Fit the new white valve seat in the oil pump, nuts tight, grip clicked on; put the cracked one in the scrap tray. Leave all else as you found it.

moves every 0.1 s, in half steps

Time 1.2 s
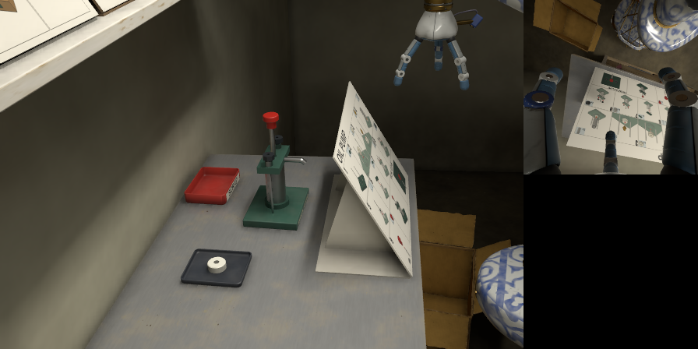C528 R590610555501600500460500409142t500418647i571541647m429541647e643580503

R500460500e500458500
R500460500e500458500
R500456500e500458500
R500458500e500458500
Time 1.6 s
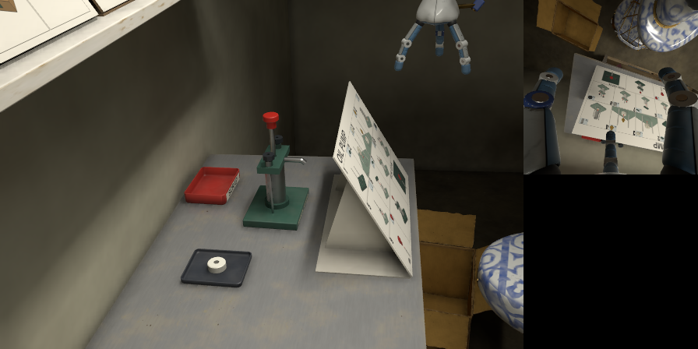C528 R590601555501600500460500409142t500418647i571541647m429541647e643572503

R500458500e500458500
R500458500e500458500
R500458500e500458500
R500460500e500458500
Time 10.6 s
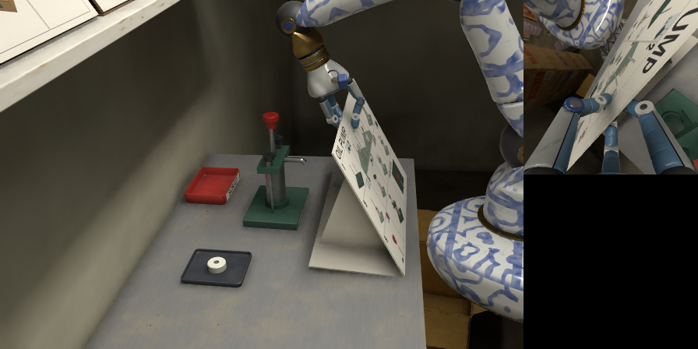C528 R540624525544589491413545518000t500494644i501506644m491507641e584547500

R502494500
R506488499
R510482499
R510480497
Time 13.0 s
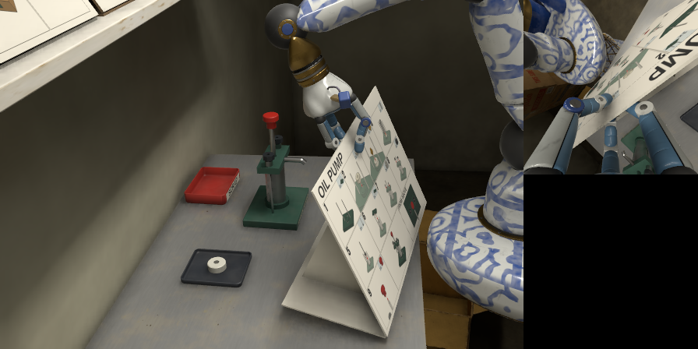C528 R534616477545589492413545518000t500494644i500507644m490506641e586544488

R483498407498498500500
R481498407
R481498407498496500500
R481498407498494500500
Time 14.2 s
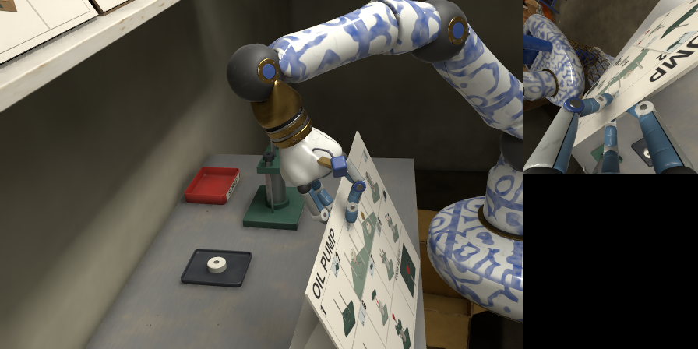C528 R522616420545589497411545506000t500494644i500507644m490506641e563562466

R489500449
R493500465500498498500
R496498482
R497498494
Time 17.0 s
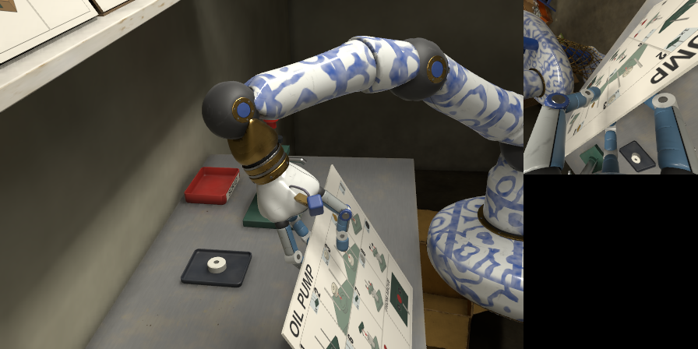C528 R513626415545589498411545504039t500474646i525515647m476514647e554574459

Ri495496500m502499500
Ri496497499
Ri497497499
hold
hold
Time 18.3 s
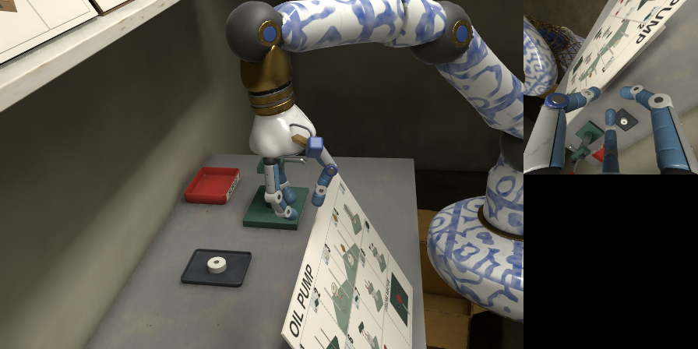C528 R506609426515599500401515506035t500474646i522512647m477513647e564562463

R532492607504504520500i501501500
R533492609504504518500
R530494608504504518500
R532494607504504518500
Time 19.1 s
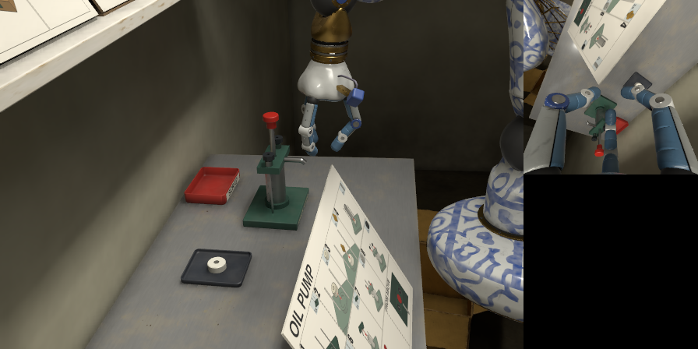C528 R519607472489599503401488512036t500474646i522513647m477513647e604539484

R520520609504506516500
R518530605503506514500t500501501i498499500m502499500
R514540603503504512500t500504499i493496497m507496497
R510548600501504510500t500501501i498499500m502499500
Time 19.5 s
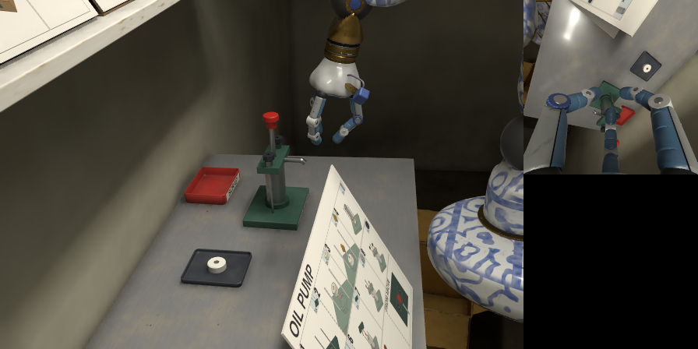C528 R522615494479598505403479515029t500476646i519511646m481511646e615538486

R505554598501506510500t500501500
R505558596503506510500
R505560596503506510500
R505560596503504510500
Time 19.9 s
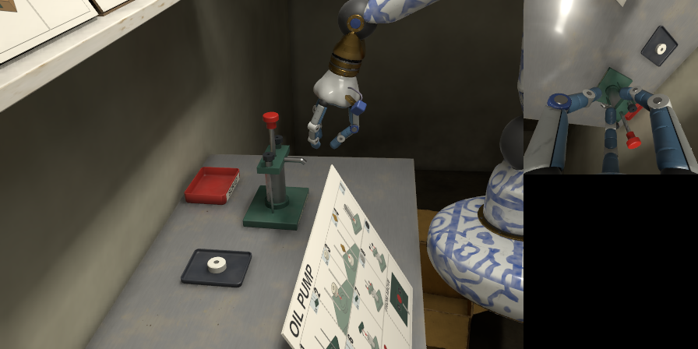C528 R523627514473596506406472519031t500476647i520511647m480512647e614538487

R503560596503504508500
R503558592501504508500
R503550578501506508500
R502536560503504508500
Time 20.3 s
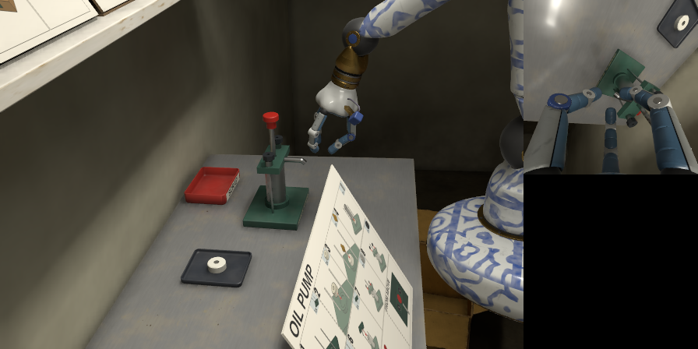C528 R524638532468594507408467522031t500476647i520511647m480512647e607539491

R501520534502502504500
hold
hold
hold
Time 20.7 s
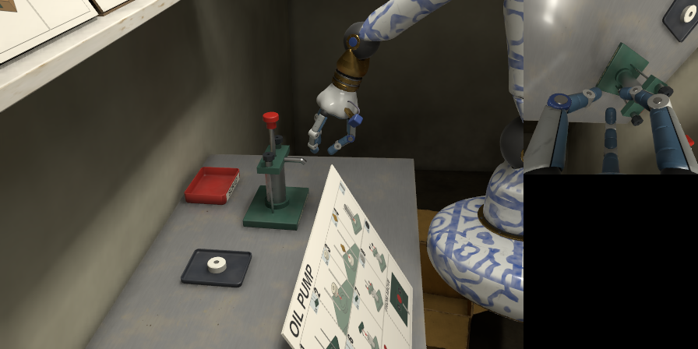C528 R525640535467594508409466522031t500476647i520511647m480512647e605539492

hold
hold
R498500498
hold
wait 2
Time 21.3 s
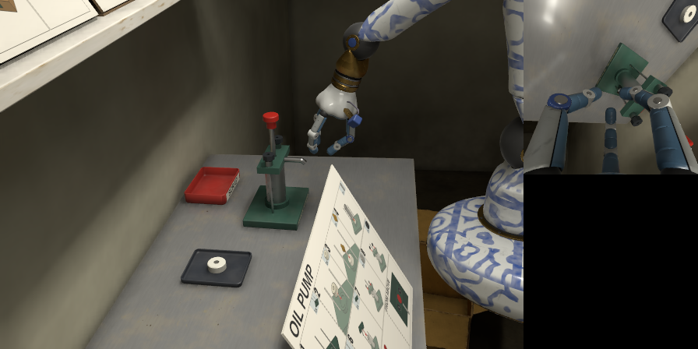C528 R524640534467594508409466522031t500476647i520511647m480512647e605539492

R478514506
R459532512500498500500
R453546515
R463548512
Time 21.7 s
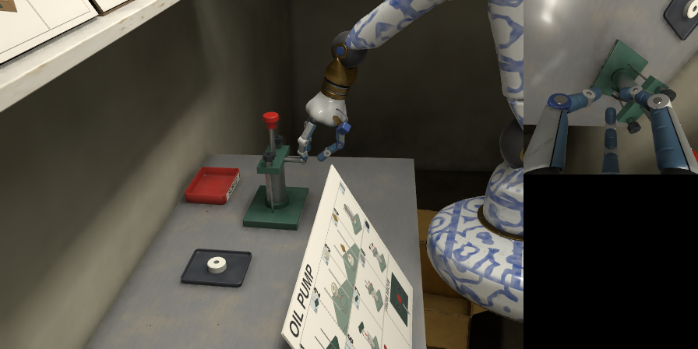C528 R518646536467594508408466521031t500476647i520511647m480512647e596542495

R473546507
R480544504
R490528503
hold
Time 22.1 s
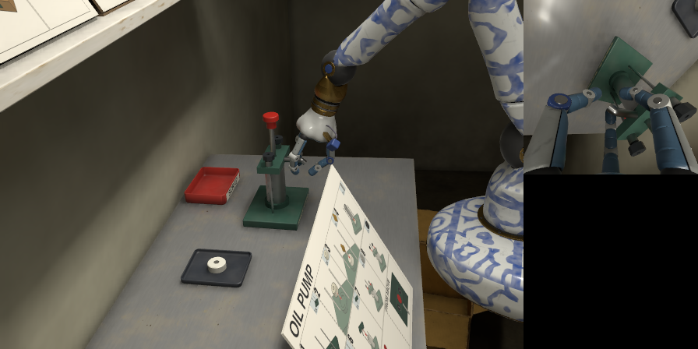C528 R513654538467594508408466521031t500476647i520511647m480512647e588545498

hold
Rt500503500i497499500m502498500
Rt500505500i495497500m504497500
hold
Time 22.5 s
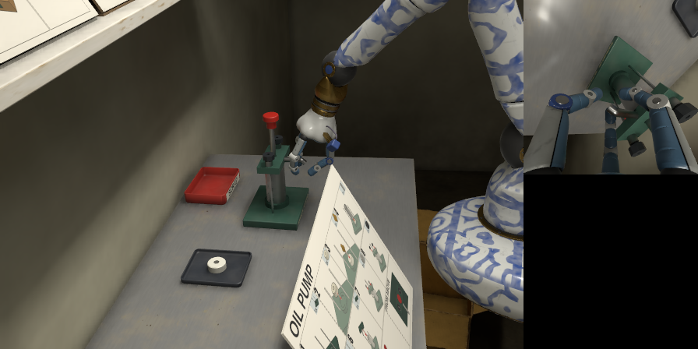C528 R513654538467594508408466521027t500479647i518511647m481511647e588545498

Rt500505500i495497500m505498500
Rt500505500i495497500m505498500
Rt500505500i495497500m505498500
Rt500505500i495497500m505497500
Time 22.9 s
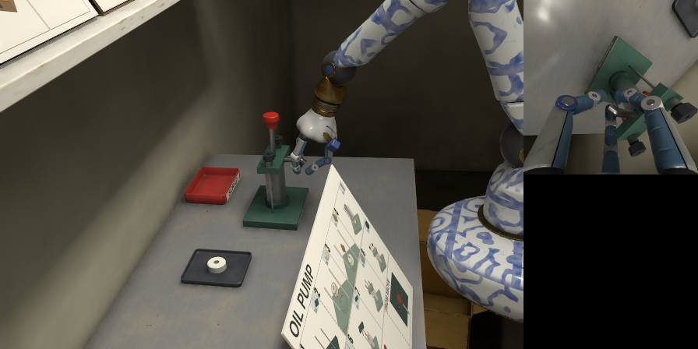C528 R513654538467594508408466521015t500485647i513507647m486508647e588545498

Rt500505500i495497500m505497500
Rt500505500i495497500m505497500
Rt500505500i495497500m505497500
Rt500505500i495497499m505497499
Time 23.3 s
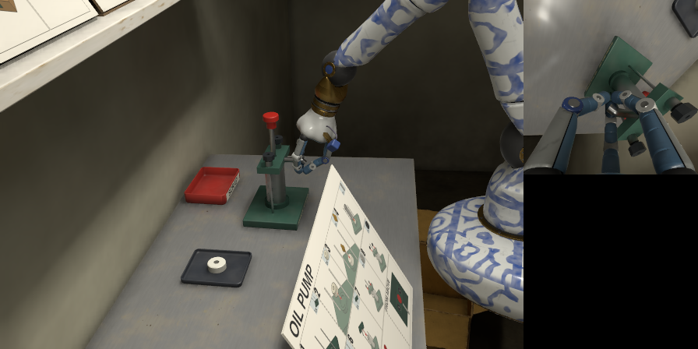C528 R513654537467594508408466521002t500491647i507504647m492505647e588545498

Rt500505500m505497499
R500498500t500505498i492495496m507496496
R500488500i493496496
R500476500i492496496m506496496
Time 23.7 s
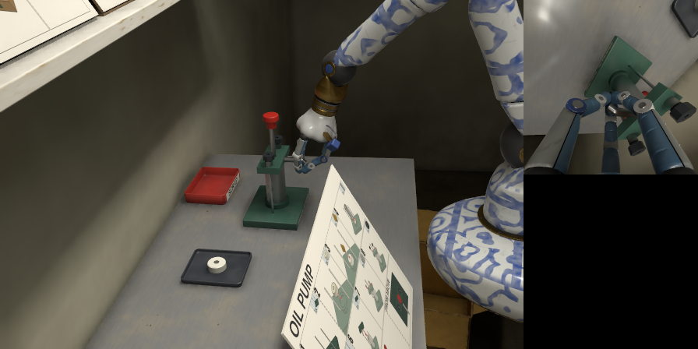C528 R513653537467594508408466521000t500493647i506504648m493504647e589544498

R500470500m506496497
R500472500t500512494i485492491m515492492
R500474502t500528481i468483472m533484473
Rt500541466i456477447m544478448
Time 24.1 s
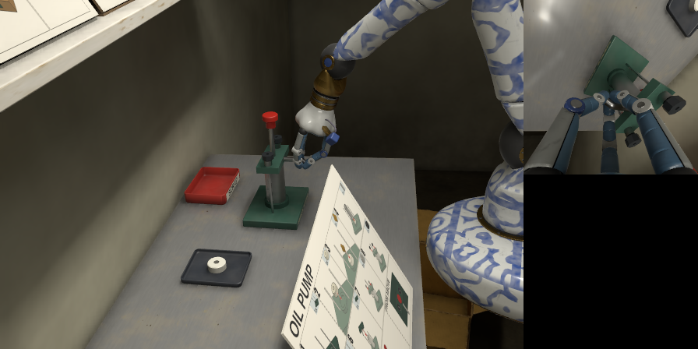C528 R513650538467594508408466521000t500491648i507501648m492501648e590544497

R504482500t500541464i455477443m545477444
Rt500536467i458477445m542478446
Rt500533470i461477447
R514478499
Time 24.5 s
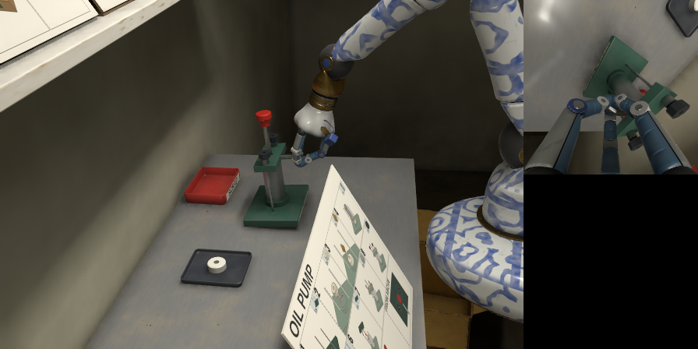C528 R512651537467594507408467521000t500498644i500503645m494502647e590544497

R524478498
R532480495m544477445
R538476494m545477444
R543458492m546477443
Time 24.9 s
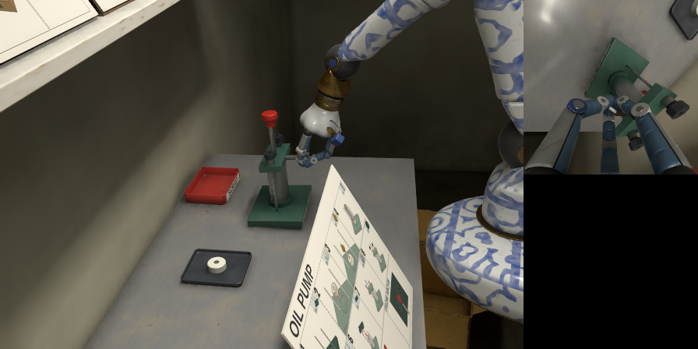C528 R516651537467594507408467520000t500498644i498507646m491501648e593543497

R549460491
R557470489i463471446
R561482488
R557484489
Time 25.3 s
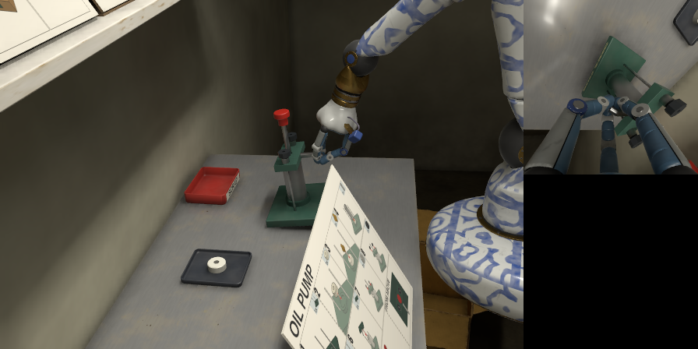C528 R526649535467594507408467521000t500499643i498508646m491499648e601540494

R551484489
R541486490t500532472
R529492493
R524496496
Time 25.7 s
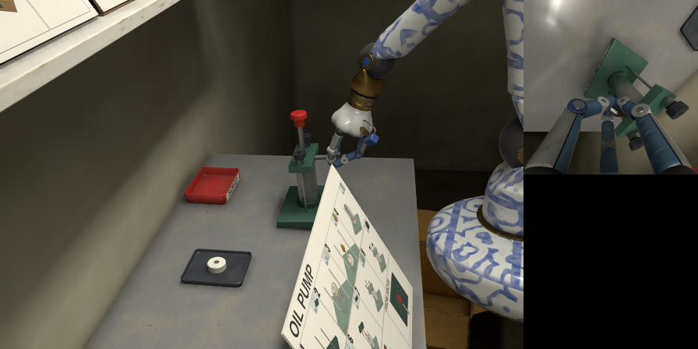C528 R533651533467594507408467521000t500499643i497508646m491499648e606539493

R524498498
R516512498t500518488i477481477m530487477
Rt500499500i500500501m501500500
Rt500493502i509502502m498504500
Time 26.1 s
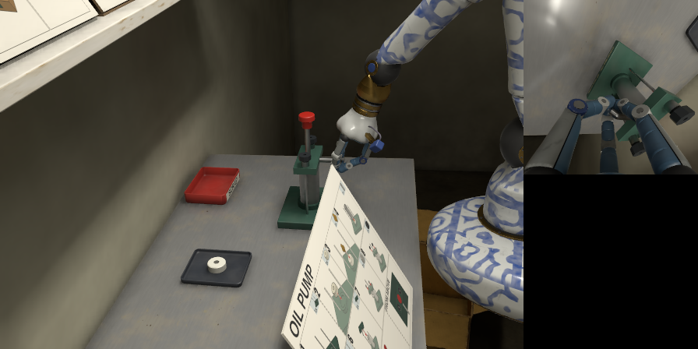C528 R535654532467594508408466521000t500499643i496509646m490499648e605539493

Rt500486502i515502501m495507499
Rt500481502i518503499m492509498
Rt500482502i519503500m490510499
Rt500490501i513502500m492508499
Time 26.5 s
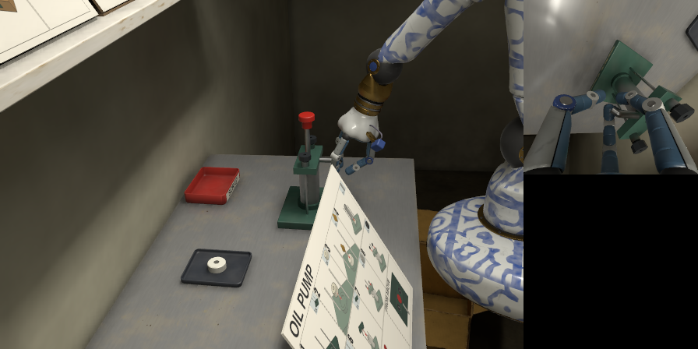C528 R536653532467594508408466521021t500480646i513512646m483507647e606539493

Rm496505500
hold
hold
hold
hold
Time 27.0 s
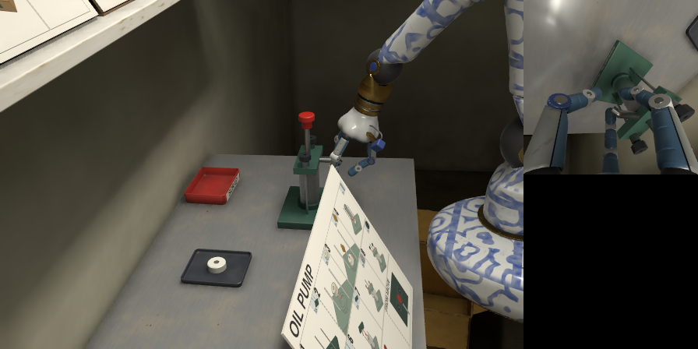C528 R536653532467594508408466521032t500477646i521512646m479512647e606539493

R502472500
R502442500
R502412500
R500394500
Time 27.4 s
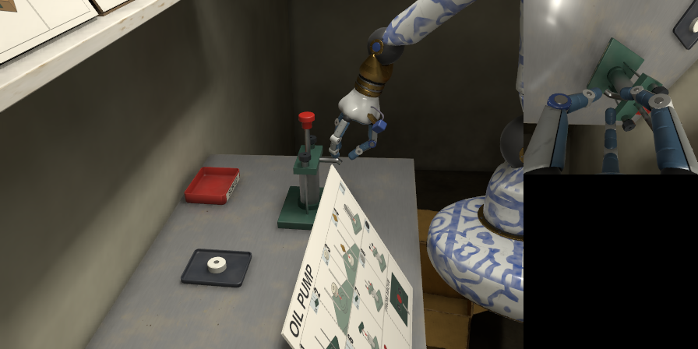C528 R536640532466594508408465521032t500477646i521512646m479512647e613538490

R498386500500498498500
R494388501500496496500
R480408504501486490500
R467432507504476484500t500496500i503501500m498502500
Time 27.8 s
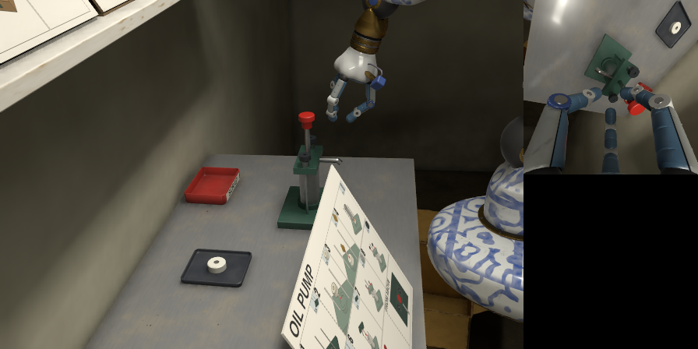C528 R534619533470595507406470514032t500477646i521512646m479512647e620538487

R457460510504470478500t500491500i508504500m493504500
R457478510502468478500t500490500i508504500m492505500
R457488512502468478500
R457492512502468480500i503502500
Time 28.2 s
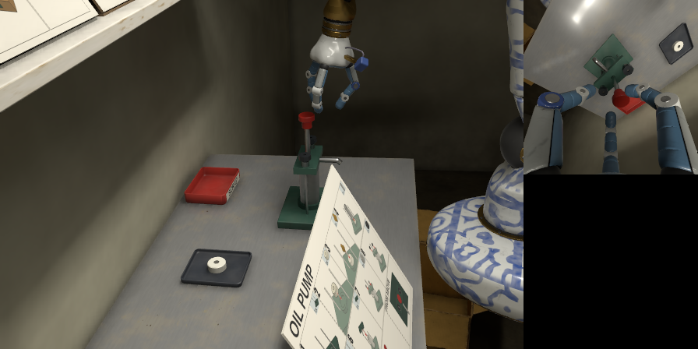C528 R525614535485599504401486492050t500466646i528516646m472517647e606539492

R457494510500468480500
R459498510498470480500
R465510509498474484500
R473522509499480488500
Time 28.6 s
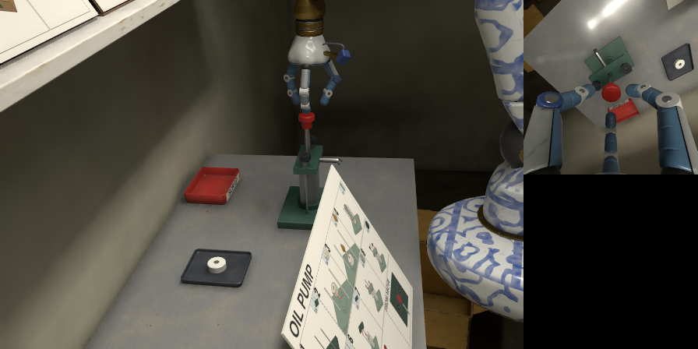C528 R518615537498600501404498472052t500466646i529517646m471517647e591543497

R486518503499488494500
hold
R500500500500500500500
hold
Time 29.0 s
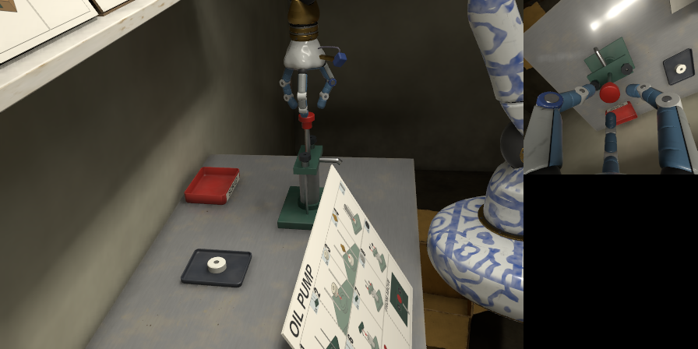C528 R517616538500600500405500469052t500466646i529517646m471517647e588545498

hold
R500504502
R500510504
R498520504
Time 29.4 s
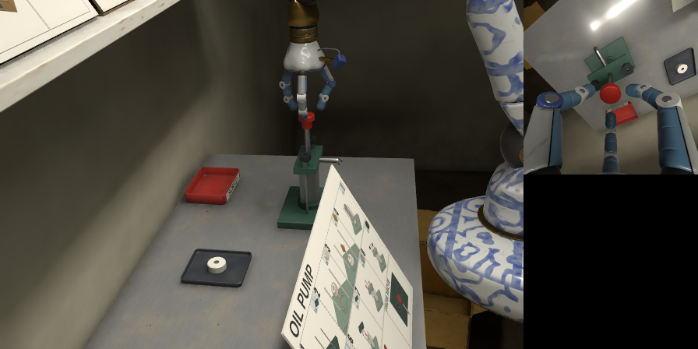C528 R517618538500600500405500469052t500466646i529517646m471517647e587545499

R498526502t500502500i498499500m503498500
R500526500t500508500i493496500m508495500
R502520498t500511500i490494500m511494500
Rt500508500i493496500m504498500
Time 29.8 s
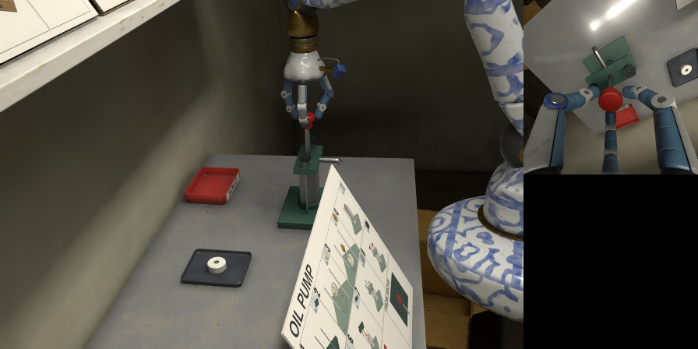C528 R517623538500600500405500469035t500474646i523513647m478513647e586545499

R500502500t500510497i487492495m514492494
Rt500523488i471483481m530482480
Rt500535478i459476465m542476464
Rt500534478i460477465m541476464
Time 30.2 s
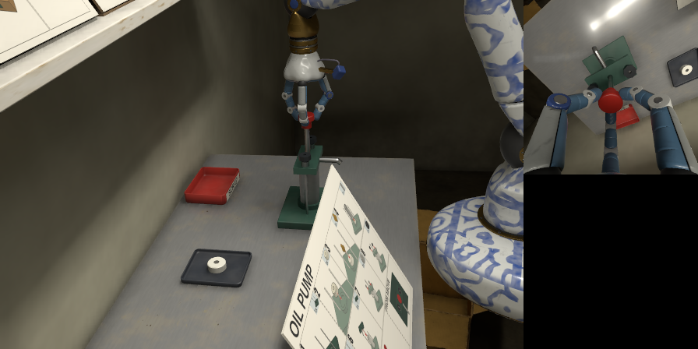C528 R517623538500600500405500469028t500478645i520511645m481511645e586545499

Rt500529483i464480473m536479472
Rt500524487i470484480m530482479
hold
Ri469483479
hold
Rm531481478
R502496500
hold
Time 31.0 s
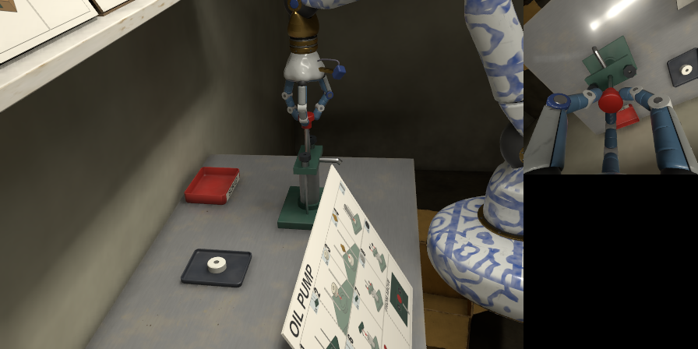C528 R517623538500600500405500469029t500478645i520511645m481511645e586545499

hold
hold
R500482500
R500462500
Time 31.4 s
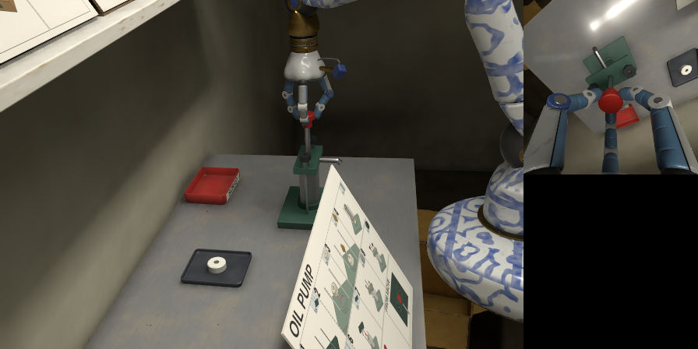C528 R517622538500600500405500469029t500478645i520511645m481511646e587545499

R502444500
R502434500t500526486i467482477m533480476
R500440500t500530483i464480472m536478471
R500454500t500533480i460479467m539476466
